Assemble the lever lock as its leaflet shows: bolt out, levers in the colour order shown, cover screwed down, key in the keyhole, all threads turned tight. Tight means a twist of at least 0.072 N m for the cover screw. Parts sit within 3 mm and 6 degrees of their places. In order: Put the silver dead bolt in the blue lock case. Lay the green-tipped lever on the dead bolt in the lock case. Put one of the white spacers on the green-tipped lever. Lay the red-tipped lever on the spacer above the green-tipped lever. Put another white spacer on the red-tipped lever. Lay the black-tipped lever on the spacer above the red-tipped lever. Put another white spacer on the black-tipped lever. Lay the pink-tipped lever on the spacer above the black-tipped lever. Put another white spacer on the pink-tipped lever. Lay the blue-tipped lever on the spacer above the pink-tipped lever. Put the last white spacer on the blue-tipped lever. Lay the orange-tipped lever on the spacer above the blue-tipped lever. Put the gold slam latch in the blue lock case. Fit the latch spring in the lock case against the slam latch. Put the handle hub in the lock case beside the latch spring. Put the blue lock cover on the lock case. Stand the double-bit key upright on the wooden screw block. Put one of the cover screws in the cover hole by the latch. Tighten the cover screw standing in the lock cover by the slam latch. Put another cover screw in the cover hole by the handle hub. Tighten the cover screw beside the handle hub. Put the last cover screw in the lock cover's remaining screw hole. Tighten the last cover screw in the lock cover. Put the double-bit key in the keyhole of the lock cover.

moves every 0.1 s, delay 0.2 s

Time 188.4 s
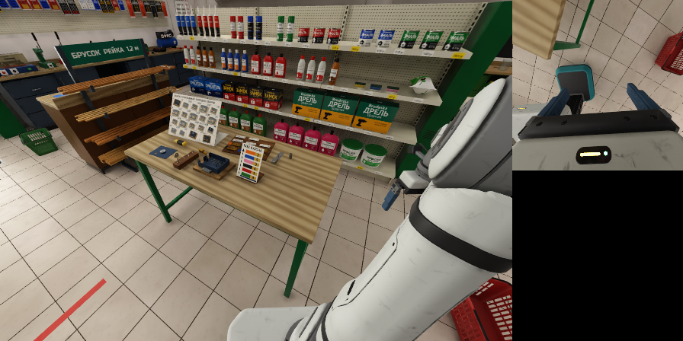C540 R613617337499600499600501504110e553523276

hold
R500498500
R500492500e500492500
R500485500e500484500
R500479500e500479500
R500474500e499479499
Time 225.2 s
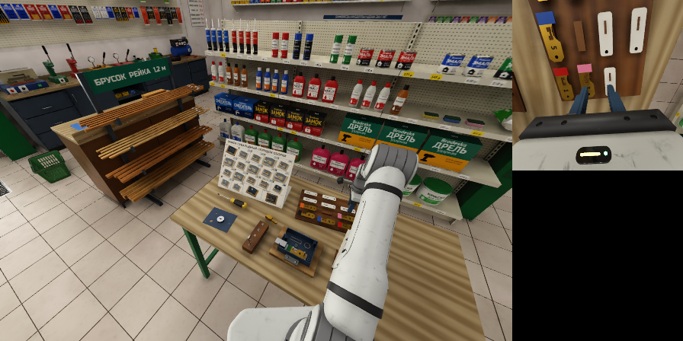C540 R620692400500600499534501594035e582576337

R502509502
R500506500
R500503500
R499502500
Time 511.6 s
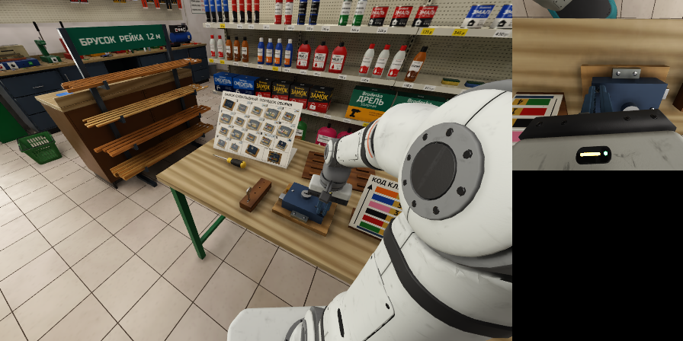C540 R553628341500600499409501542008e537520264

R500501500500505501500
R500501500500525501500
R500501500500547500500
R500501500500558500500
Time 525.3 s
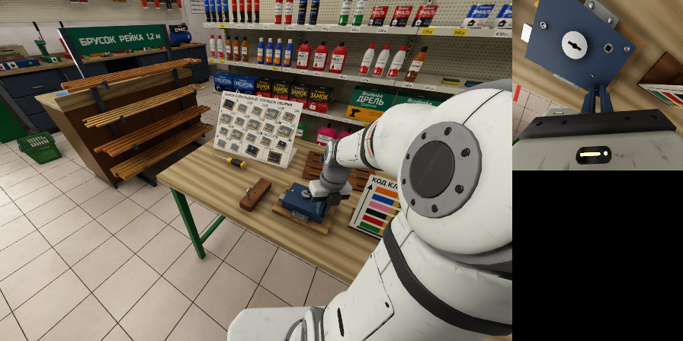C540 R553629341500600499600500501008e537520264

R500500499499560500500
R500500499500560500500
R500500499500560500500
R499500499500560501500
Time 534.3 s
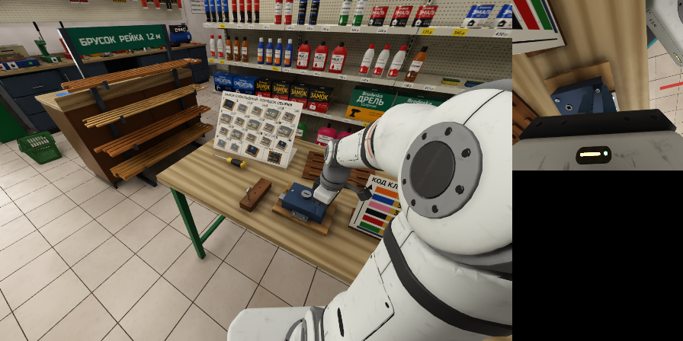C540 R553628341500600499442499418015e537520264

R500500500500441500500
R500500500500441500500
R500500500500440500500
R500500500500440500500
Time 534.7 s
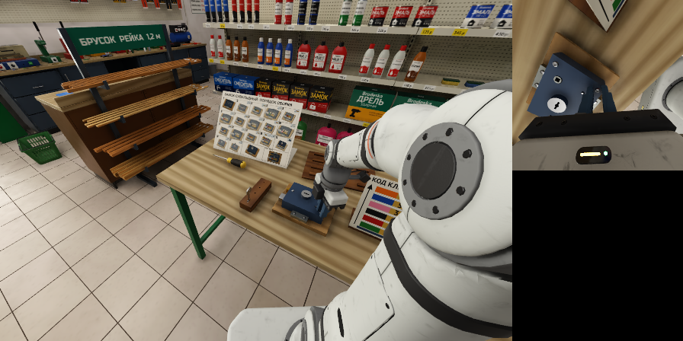C540 R553629341500600500527500404015e537520264

R500500500500440500500
R500500500500440499500
R500500500500440499500
R500500500499440500500
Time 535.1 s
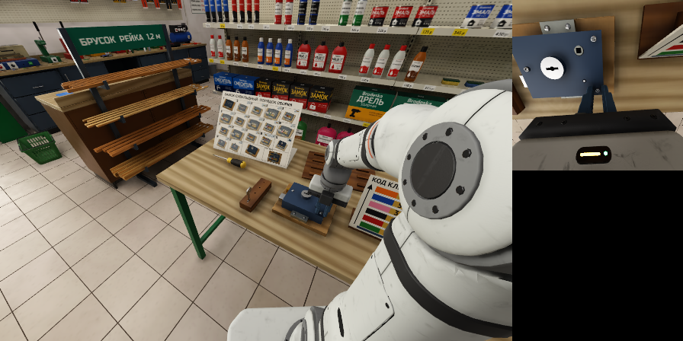C540 R553629341499600500592501461015e537520264

R500500500499440500500
R500500500500441500500
R500499500501441500500
R500499500500440500500
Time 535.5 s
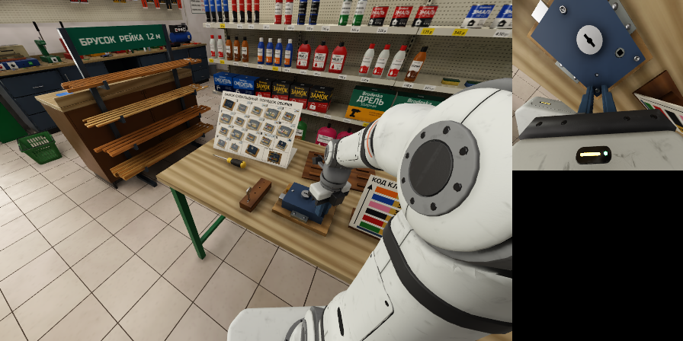C540 R553629341500600499588501547015e537520264

R500500500500440500500
R500500500500440500500
R500500500500440500500
R500500500500440500500
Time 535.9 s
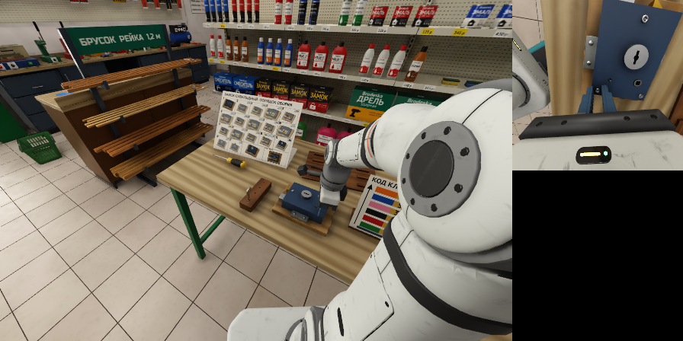C540 R553629341499600499519501598015e537520264

R500500500500440500500
R500500500501440500500
R500500500501445500485
R500500500500467500500
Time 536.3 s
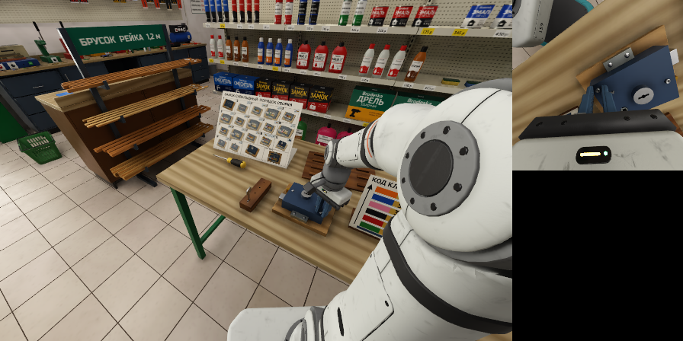C540 R553629341500600499435501576015e537520265

R500499500500493500500
R500499500500523500500
R500499500500546500500
R500500500500556500500
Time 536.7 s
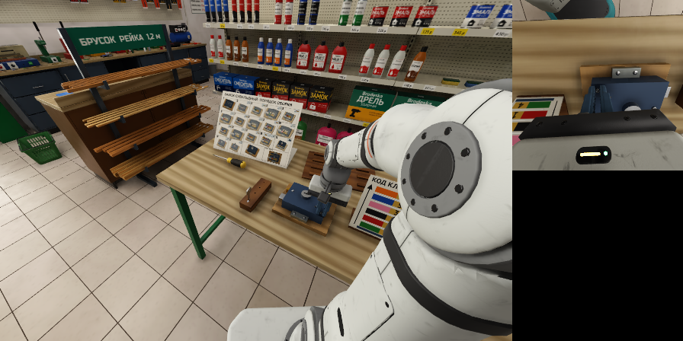C540 R553629341500600499413500550008e537520264

R500500500500559500500
R500500500500560500500
R500499500500560500500
R500499500500560500500
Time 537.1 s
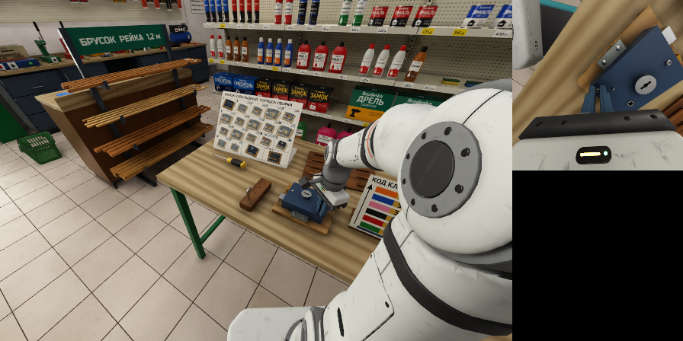C540 R553629341500600499478501598008e537520264

R500499500500560500500
R500499500500560500500
R500499499500560500500
R500499499500559500500
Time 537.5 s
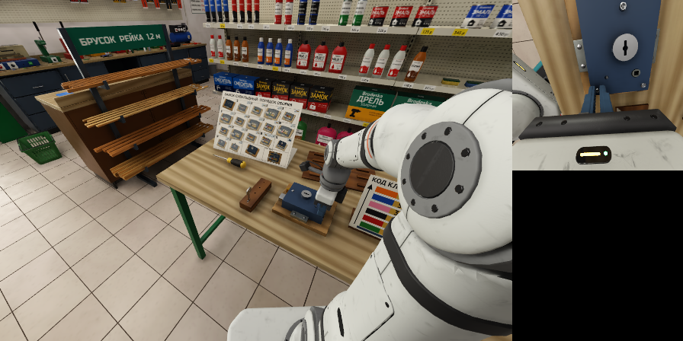C540 R553629341500600499563501578008e537520264

R500499499500559501500
R500499499500560501500
R500499499500560500500
R500499499500560500500
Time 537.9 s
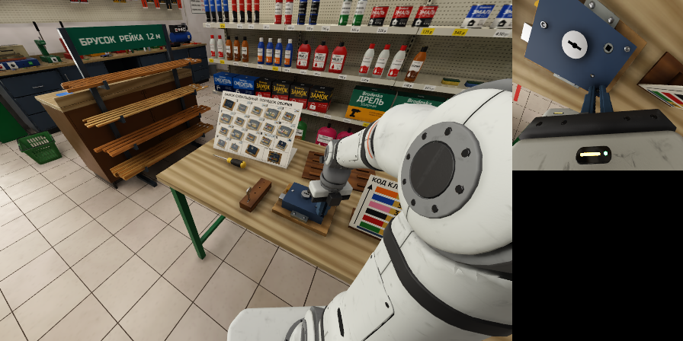C540 R553629341500600500600500501008e537520264

R500499499500560500500
R500499499500560500500
R500499499500560501500
R500499500500560501500
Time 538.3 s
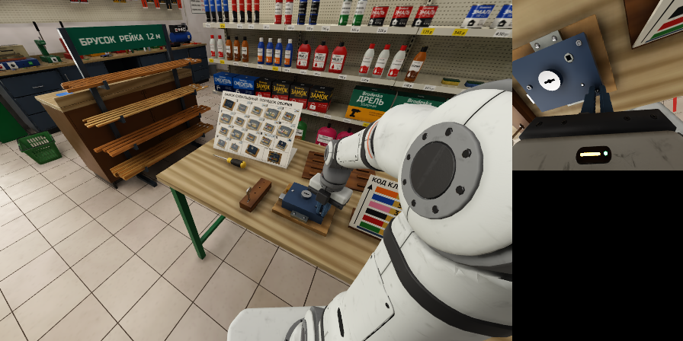C540 R553629341500600500563500422008e537520264

R500499500500560500500
R500499500500559500500
R500499500500559500500
R500499500500560500500
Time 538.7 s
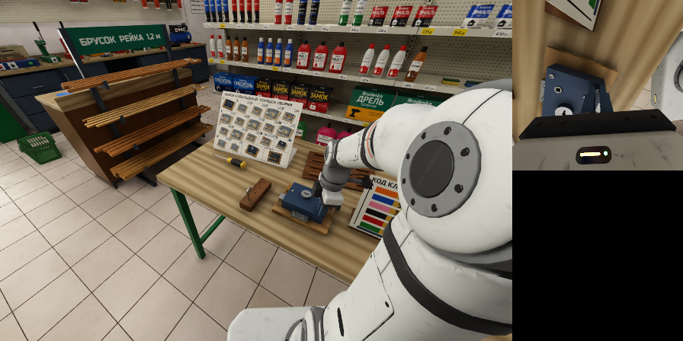C540 R553629341500600499479499402007e537520264

R500499500500560500500
R500499500500560500500
R500499500500556500500
R500499500500535500500
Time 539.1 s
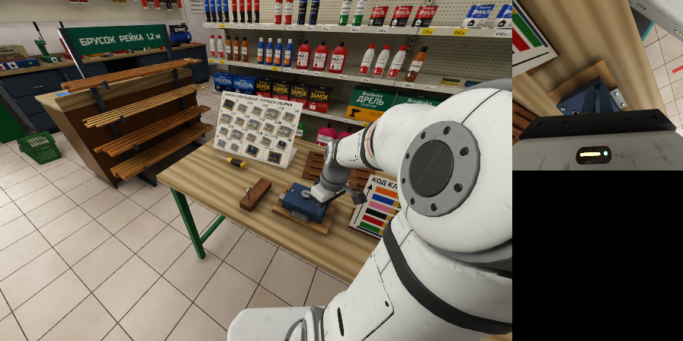C540 R553629341500600499411499455007e537520264

R500499500500513500500
hold
hold
R500499500500499500510
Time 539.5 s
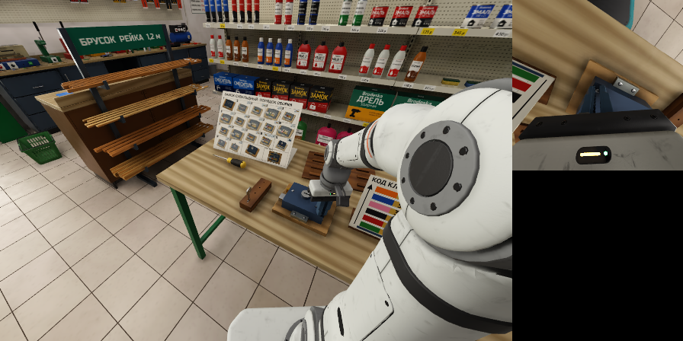C540 R553629341500600499400500496007e537520265

R500499500501494500508
R500499500501475500500
R500499500500455500500
R500500500499445500500
R500500500500443500500
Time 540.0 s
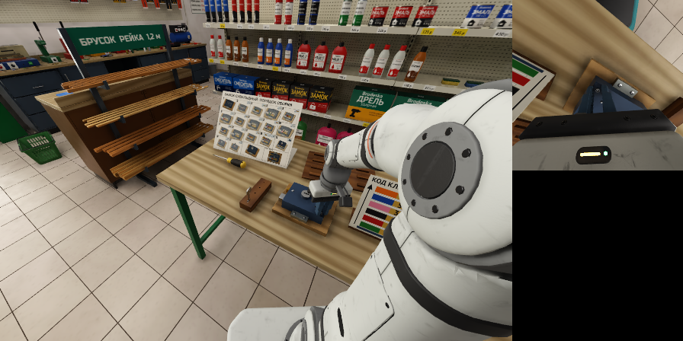C540 R553629341500600500402500480015e537520264

R500500499500442500500
R500500499500442500500
R500500500500441500500
R500500500500441500500
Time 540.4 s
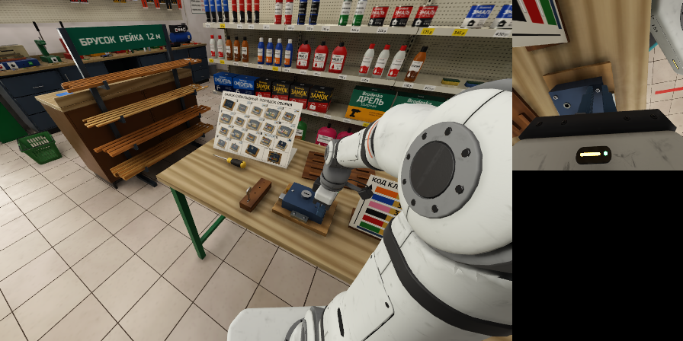C540 R553628341500600499449499414015e537520264

R500500500500442500500
R500500500500442500500
R500500500500442500500
R500500500500442500500
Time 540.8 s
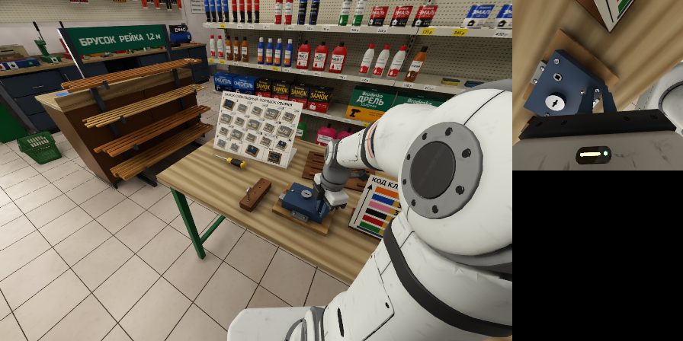C540 R553629341500600499534500406015e537520264

R500500500500442500500
R500500500500442500500
R500499500500441499500
R500499500500441499500
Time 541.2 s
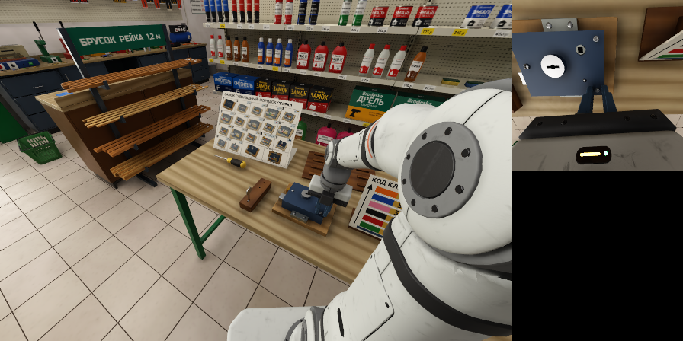C540 R553629341499600499594500465015e537520264

R500500500500442500500
R500500500500442500500
R500500500500442500500
R500500500500446500485
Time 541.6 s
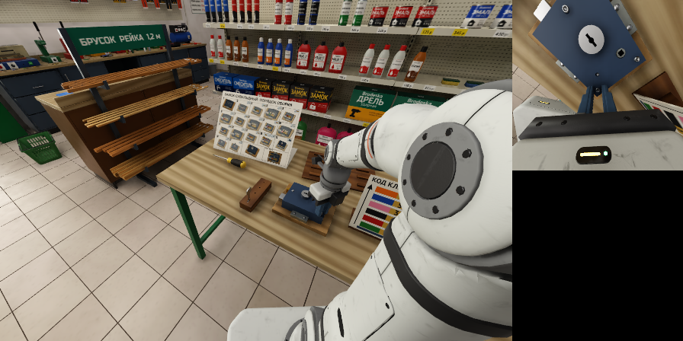C540 R553629341500600499587501549015e537520264

R500500500500467500500
R500500500500493500500
R500500500500520500500
R500500500500540500500
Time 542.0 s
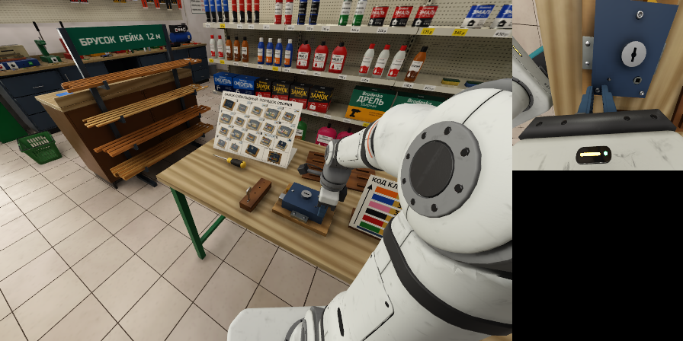C540 R553629341499600499534501594011e537520264

R500500500500550500500
R500500499500553500500
R500500499500553500500
R500500499500553500500
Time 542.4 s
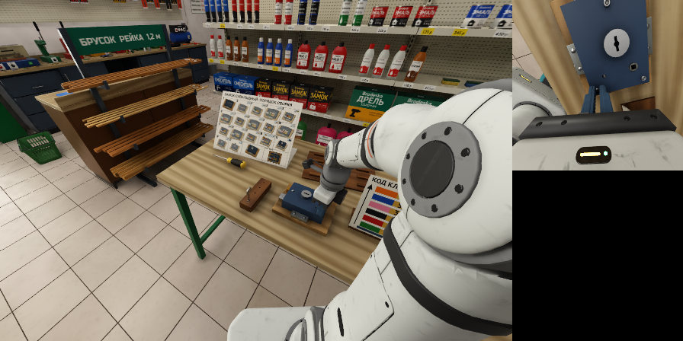C540 R553629341500600499574501567008e537520264

R500500499499553500500
R500500499499553500500
R500499499500553500500
R500499499500553500500
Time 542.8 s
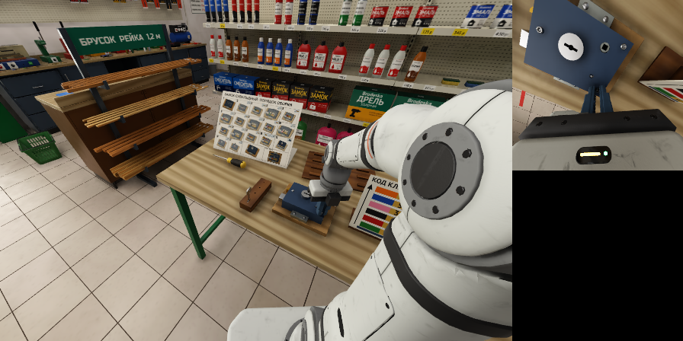C540 R553629341500600499600500495008e537520264

R500499499500553501500
R500499499500553501500
R500499500500553500500
R500499500500553500500
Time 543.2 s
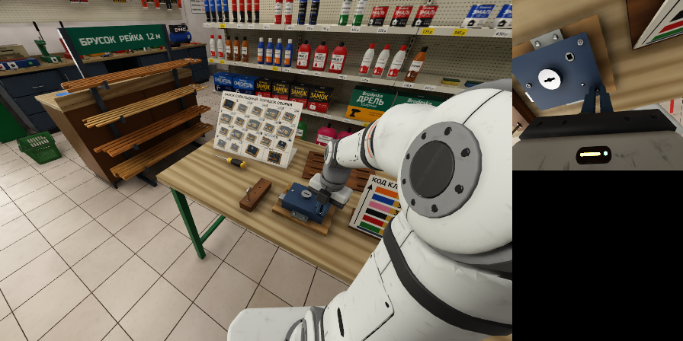C540 R553629341500600499566500425008e537520264

R500499500500553500500
R500499500500553500500
R500499500500553500500
R500499500500553500500
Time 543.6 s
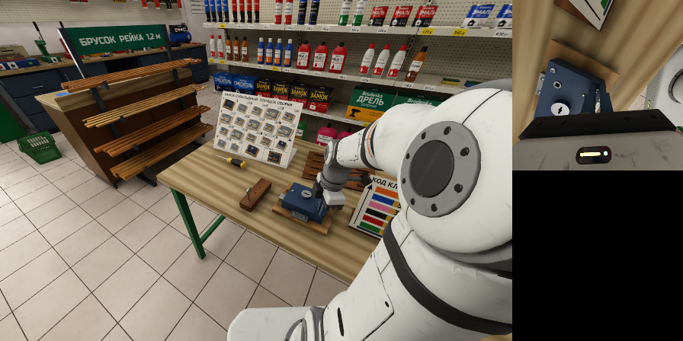C540 R553629341500600499493499400008e537520264

R500499500500553500500
R500499500500553500500
R500499500500553500500
R500499500500549500500
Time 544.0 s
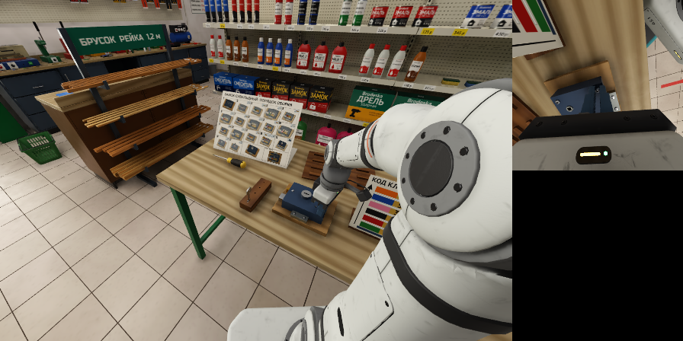C540 R553629341500600499424499435008e537520265

R500499500500531500500
hold
R500500500500502500500
hold
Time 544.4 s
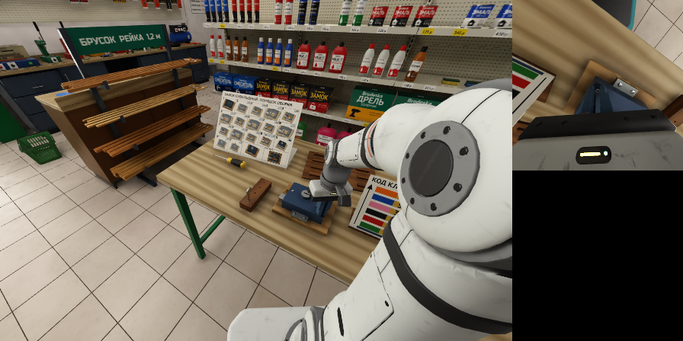C540 R553629341499600499400499494008e537520265

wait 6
R500501500500500500510
R500501500500500500507
hold
hold
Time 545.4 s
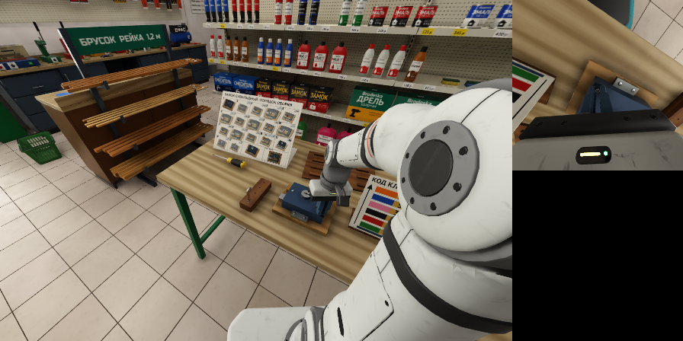C540 R553629341499600499400499496008e538521265

hold
hold
R499487500500499500500
R496476501500495500500
R483478505501479500503
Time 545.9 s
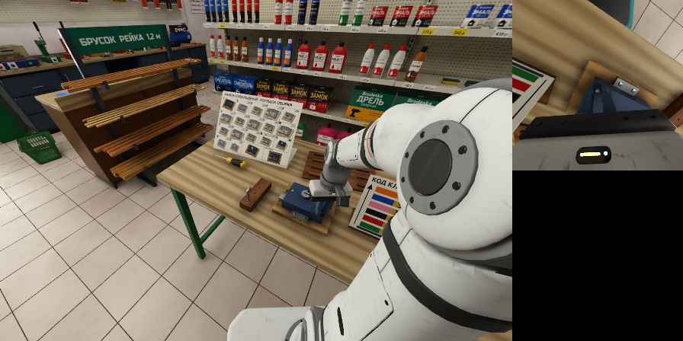C540 R553629341499600499400499496015e538521265

R469487511500462500500
R461491514500453500500
R459491514500451500500
R459490513500450500500
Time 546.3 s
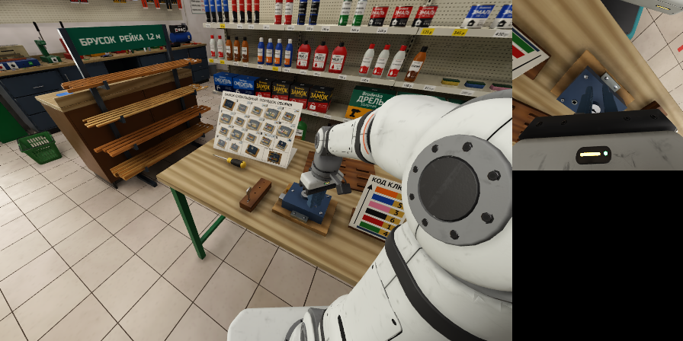C540 R544620344500600499409500458018e537520261

R460491513500449500500
R461492514500449501500
R462492513500449501503
R464492512500449501500
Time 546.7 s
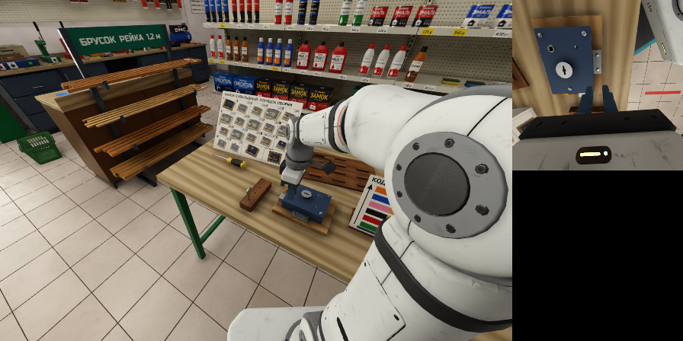C540 R526616350501600500462500407018e536520265

R465492512500450500500
R466492512500450500500
R466492511500450500500
R466492512500454501500
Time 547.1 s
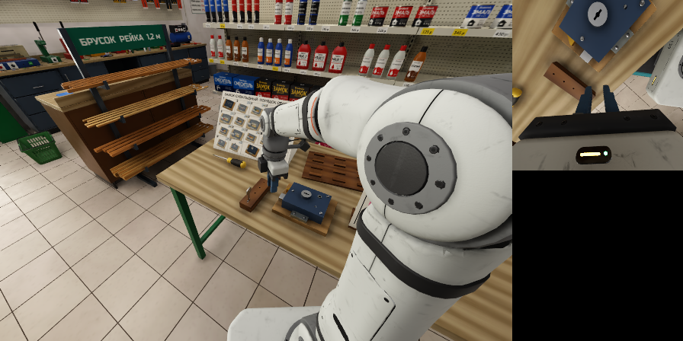C540 R511613355501600500536499407021e533521270

R466493512500462501500
R472499510500477500500
R480504506
R490508503
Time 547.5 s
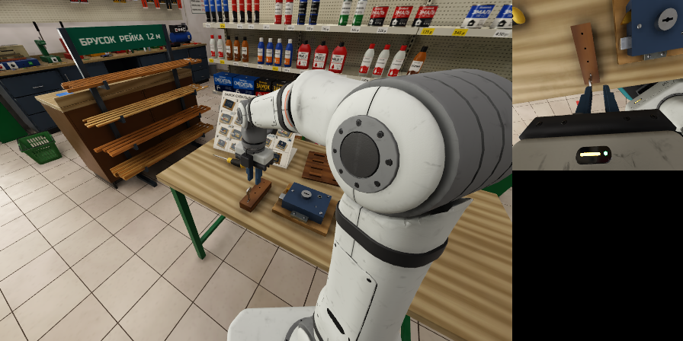C540 R497610360500600500584500446021e529522277

R497509501
R500507500
R500504500
hold
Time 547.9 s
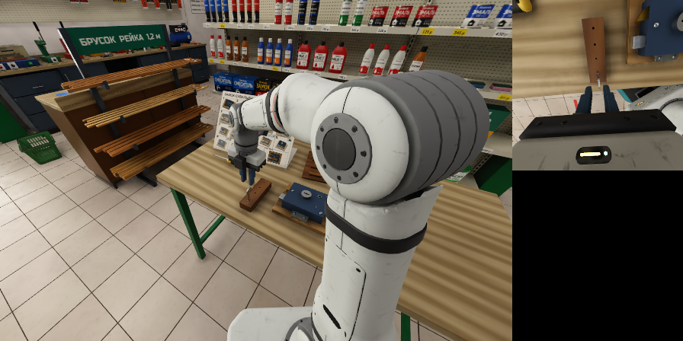C540 R493613362500600500585499448021e527523281

hold
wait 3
R499494499
R499490499
R499496499
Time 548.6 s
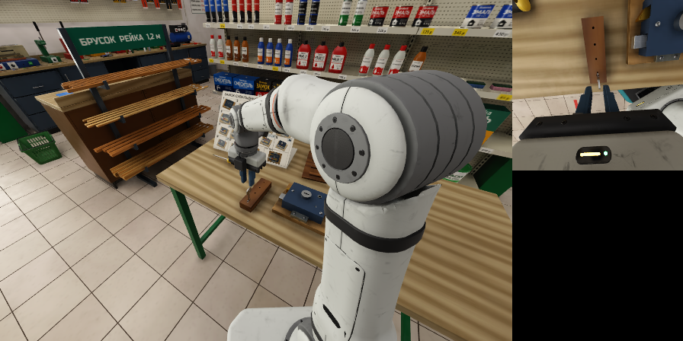C540 R493614362500600500585500448021e527523281

R500505500
R500507500500499500500
R500504499
hold
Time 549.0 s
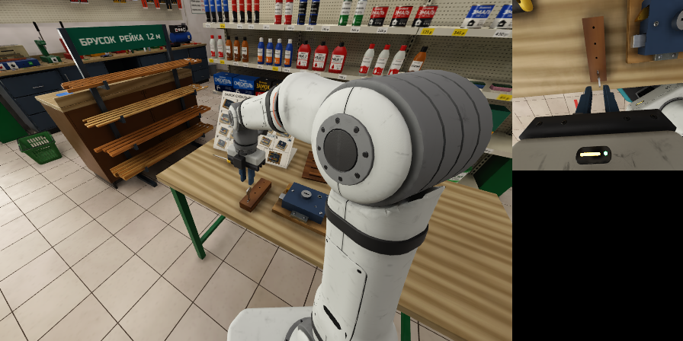C540 R492613361500600500585500448021e527523280

hold
R500500501
hold
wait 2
R500494500
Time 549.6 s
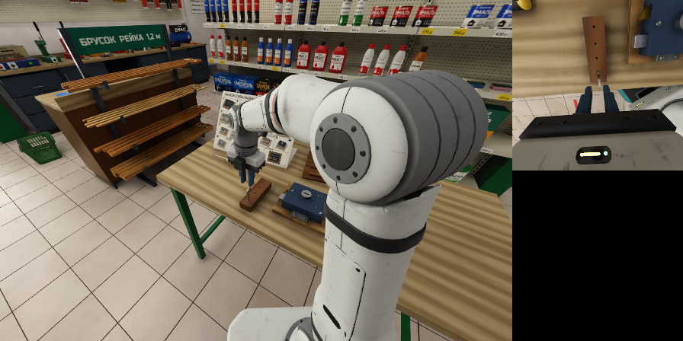C540 R492614361500600500586500449021e527523281

R500491500
R500496499
R500505499
R500507500
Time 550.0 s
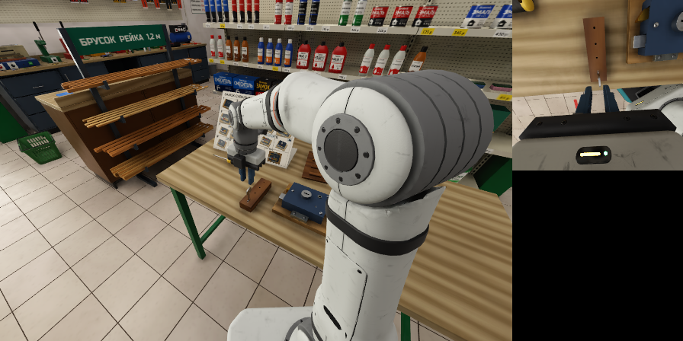C540 R492611361500600500586500449021e527523280

R500504500
hold
hold
R500500500
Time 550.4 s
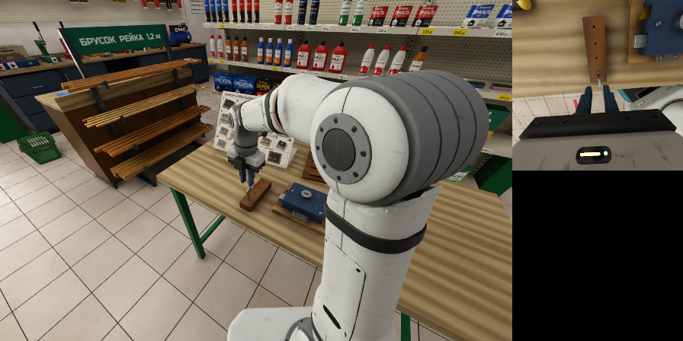C540 R492614361500600500586500449021e527523281

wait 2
R500495500
R501491500
R501496500
R500504500
R499507500
